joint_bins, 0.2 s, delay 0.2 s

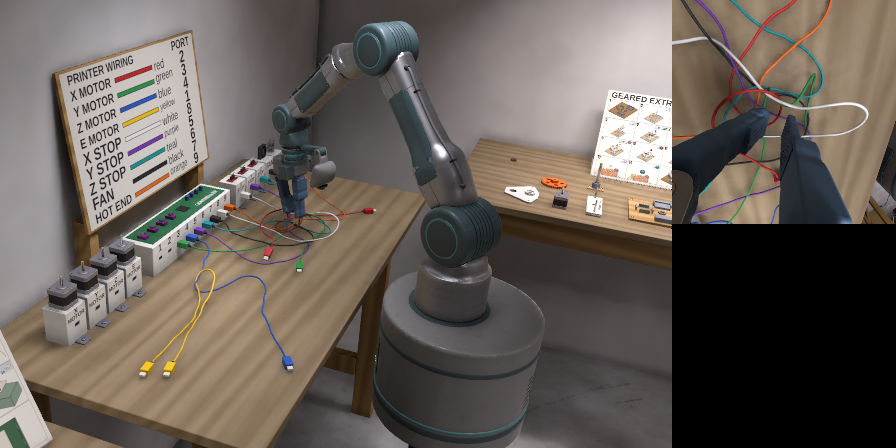R joints 29 34 100 -1 55 -97, 481 -260 905, -14 6 -99, -92 37 16, 20. Torso joints 143. Base. Camera -115 1342 1701, 26 -86 -43, -94 -33 7

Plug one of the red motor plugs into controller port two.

128 132 130 128 122 128 57 128 128 128 128
